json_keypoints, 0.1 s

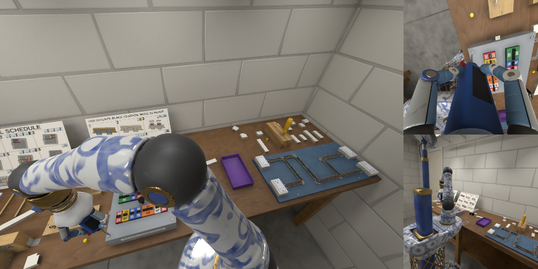R 276 420 1090, -1 0 -100, 71 -70 -1, 37, tips 0 -23 144, 24 15 145, -27 11 146. Base. Camera 21 130 1624, 72 -18 -67, -25 -97 0
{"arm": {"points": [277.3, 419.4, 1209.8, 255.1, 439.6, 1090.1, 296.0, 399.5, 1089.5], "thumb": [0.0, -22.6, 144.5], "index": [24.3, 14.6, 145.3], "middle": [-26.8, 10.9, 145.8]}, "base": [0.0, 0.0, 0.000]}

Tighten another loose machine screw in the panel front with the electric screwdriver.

{"arm": {"points": [278.1, 420.4, 1209.7, 261.2, 435.8, 1090.0, 291.7, 405.8, 1089.5], "thumb": [0.0, 1.9, 130.6], "index": [-10.5, -4.4, 122.4], "middle": [10.5, -6.7, 121.6]}}
